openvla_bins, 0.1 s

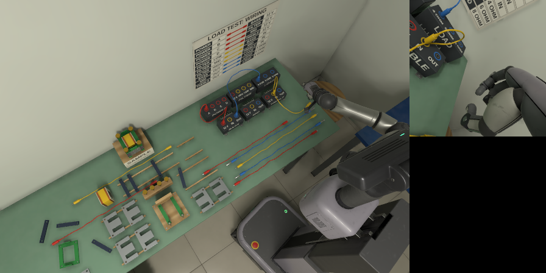R 498 -214 1406, 13 11 99, -36 -92 15, 9, tips 15 24 91, 15 55 92, 5 36 63, -8 34 56. Base. Camera 1329, 1 -40 -92

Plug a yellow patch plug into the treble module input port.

124 124 125 125 118 140 29 128 128 128 128 128 128 128 128 128 128 128 128 128 128 128
